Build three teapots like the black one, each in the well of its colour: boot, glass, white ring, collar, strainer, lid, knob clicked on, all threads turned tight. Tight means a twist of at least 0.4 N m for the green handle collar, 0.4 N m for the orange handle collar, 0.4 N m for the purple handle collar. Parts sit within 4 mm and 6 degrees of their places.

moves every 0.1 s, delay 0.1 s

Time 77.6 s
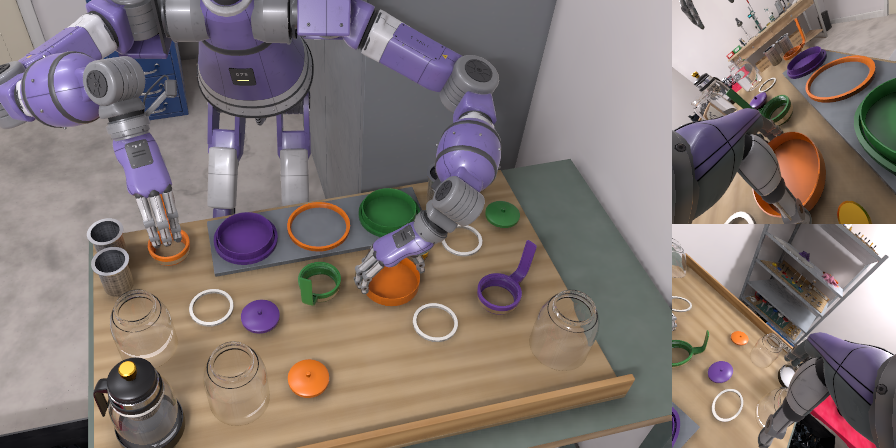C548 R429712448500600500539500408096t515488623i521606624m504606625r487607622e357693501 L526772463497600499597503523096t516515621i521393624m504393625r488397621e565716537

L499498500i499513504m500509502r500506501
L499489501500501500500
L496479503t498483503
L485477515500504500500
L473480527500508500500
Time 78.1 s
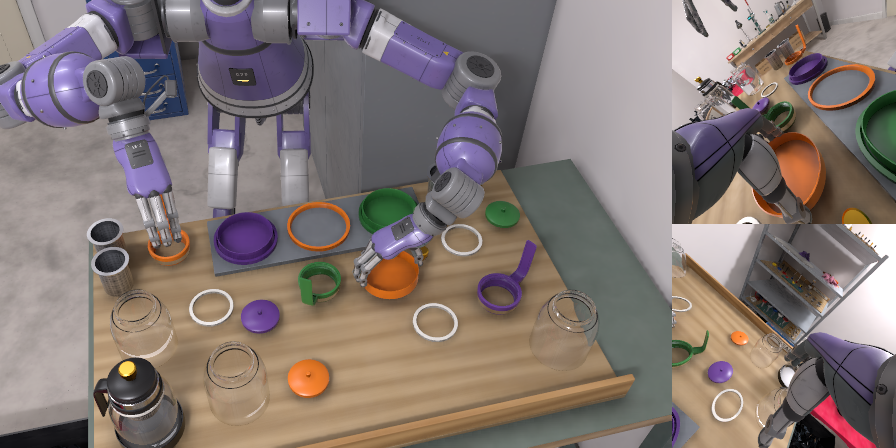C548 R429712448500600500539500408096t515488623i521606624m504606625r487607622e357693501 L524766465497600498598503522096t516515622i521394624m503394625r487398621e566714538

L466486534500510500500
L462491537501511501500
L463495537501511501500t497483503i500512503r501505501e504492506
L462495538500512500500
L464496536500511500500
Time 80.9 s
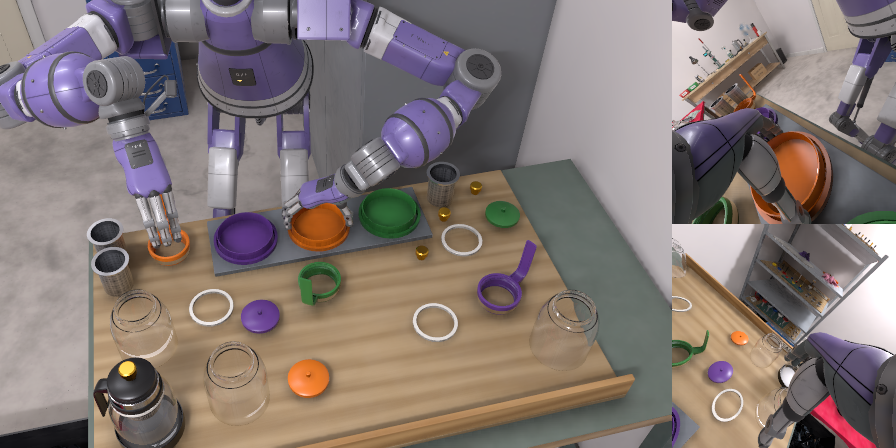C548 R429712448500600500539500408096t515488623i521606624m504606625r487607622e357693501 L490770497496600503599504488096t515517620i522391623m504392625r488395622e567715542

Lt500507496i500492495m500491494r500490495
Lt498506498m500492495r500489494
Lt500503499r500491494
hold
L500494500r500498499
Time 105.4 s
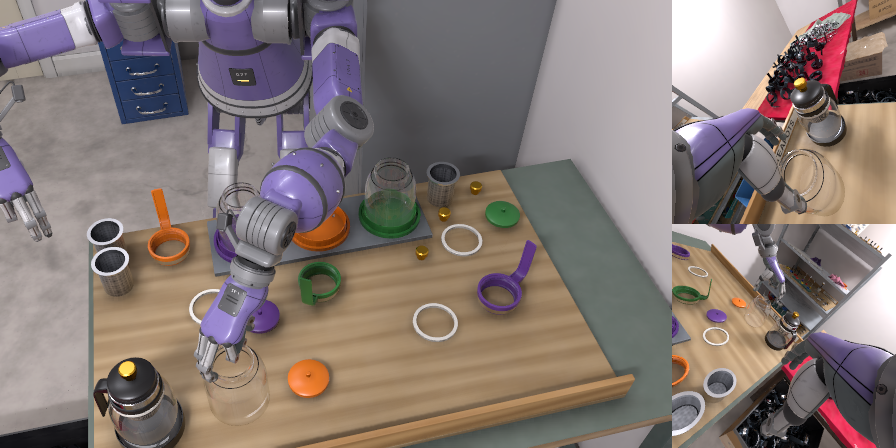C548 R370719453501600500556500417085t516497624i524597626m506597625r490540566e328697535 L458737399500600500553500585086t515504624i524403625m506403625r490460566e501701486

hold
hold
L500510500
L500520500
L501521500
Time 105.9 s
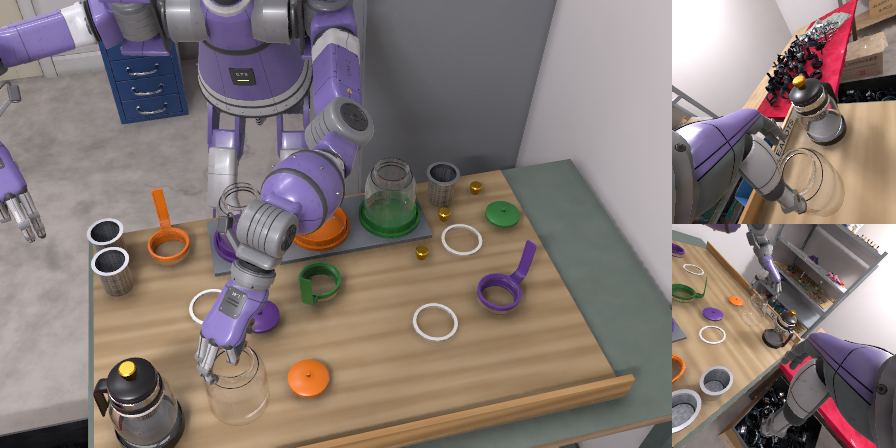C548 R369718452501600500555500417085t516497624i524597626m506597625r490540566e328697535 L458739399500600500553500585086t515504624i524403625m506403625r490460566e501702486

L501515500
L500508500
hold
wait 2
Lt500495500i500505500m500505500
hold
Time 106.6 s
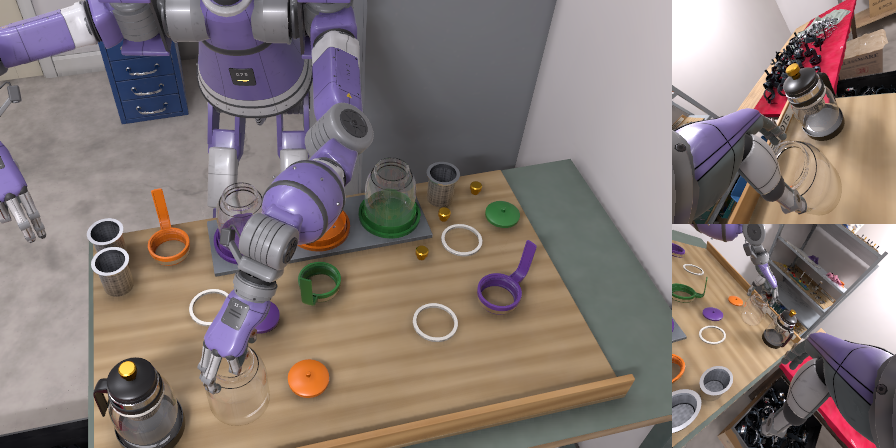C548 R369718452501600500555500417085t516497624i524597626m506597625r490540566e328697535 L458746399500600500553500585085t515503624i524403625m506403625r490460566e501706487

Lt500495500i500505500m500505500
Lt500495500i500505500m500505500
Lt500495500i500505500m500505500
Lt500495500i500505500m500505500
Lt500495500i500505500m500505500
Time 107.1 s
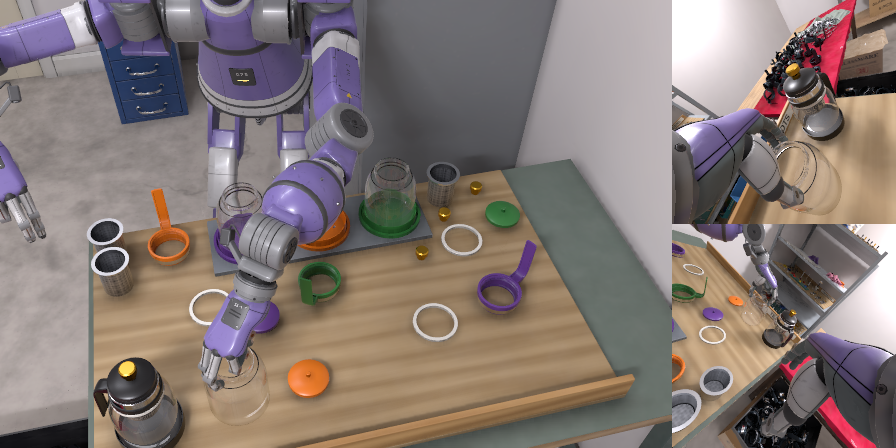C548 R369718452501600500555500417085t516497624i524597626m506597625r490540566e328697535 L458746399500600500553500585067t515495624i524412625m506412625r490460566e501706487

Lt500495500i500505500m500505500
Lt500499500i500501500m500501500
Lt500492500i499504500m500503500r500500499
Lt501483499i499508500m500507499r500500497
Lt501477498i499511500m500510499
L500494500m500510498r500500497
L500483501t501477497i499513499m500512498r500500497
L501469503500502500500r500500497
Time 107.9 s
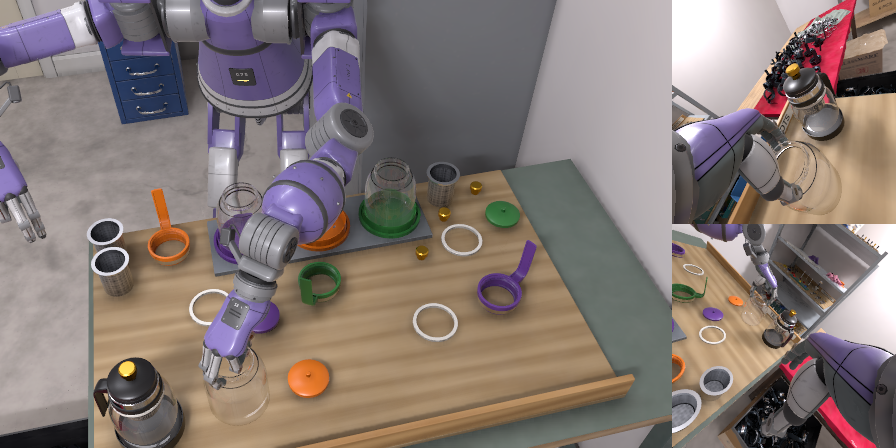C548 R369719452501600500555500417085t516497624i524597626m506597625r490540566e328697535 L459745399500600500553500585061t515491624i524415626m506415625r490460563e501705487

L503458507500504500500r500500497
L505455515500505500500
L507457524500507500500i499512499m500511498r500499497
L511464533501510500500e533495506
L514470540501511500500
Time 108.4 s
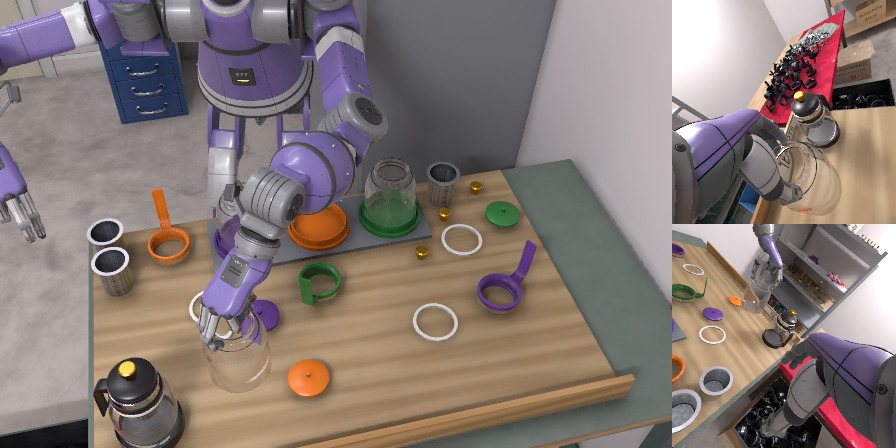C548 R369719452501600500555500417085t516497624i524597626m506597625r490540566e328697535 L460725406500600500559500581060t515491624i524416626m506416625r490460558e508700487

L515477545501512500500r500499499
R500500500 L515485547501513500500
L516490548501514500500
L517493550501514500500t502477497r500499499
L516494550501514500500
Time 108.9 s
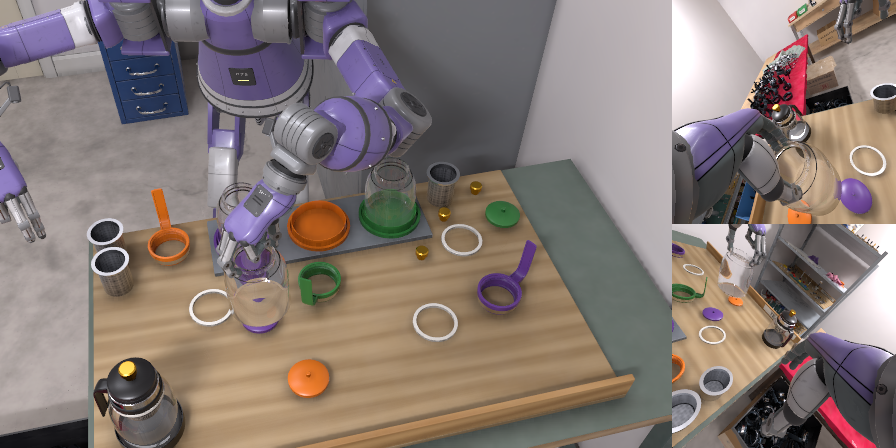C548 R369719452501600500555500417085t516497624i524597626m506597625r490540566e328697535 L468713430500600499576500565060t515491624i524416626m506416625r490458557e528702493

L516495550501514500500e530505519
L516496549502514500500e529503520
L516496550502515500500
L516496550501514501500
L517497550501513501500
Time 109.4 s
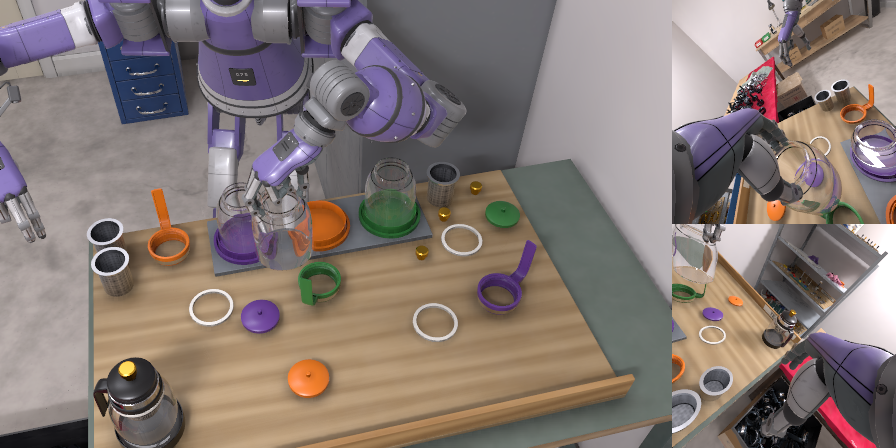C548 R369718452501600500555500417085t516497624i524597626m506597625r490540566e328697535 L477711457501600499590500543060t515491624i524416626m506416625r490457556e544706504

L516501549502513500500
L516506550502514500500
L515513547501513500500
L514522543501511500500
L512531537502510500500
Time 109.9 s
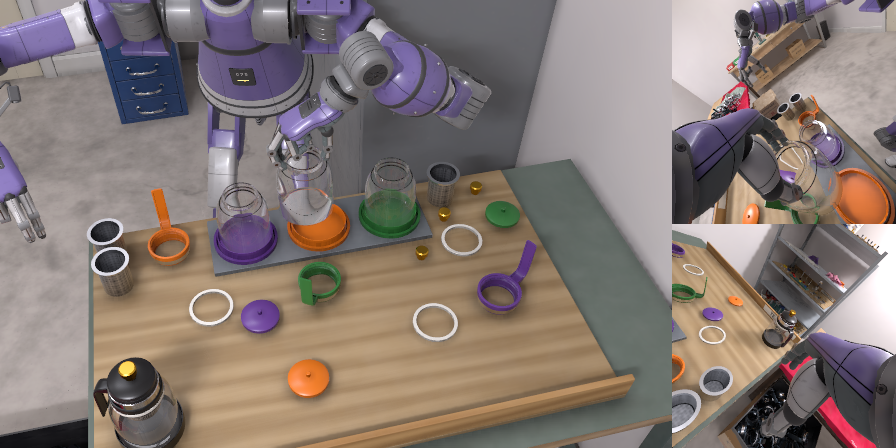C548 R369718452501600500555500417085t516497624i524597626m506597625r490540566e328697535 L486713483500600499598500520060t515491624i524416626m506416625r490457556e558708519

L509537526501508501500
L505537516501506501500e514500532
L502530507501503500500
L501520502
L501509501
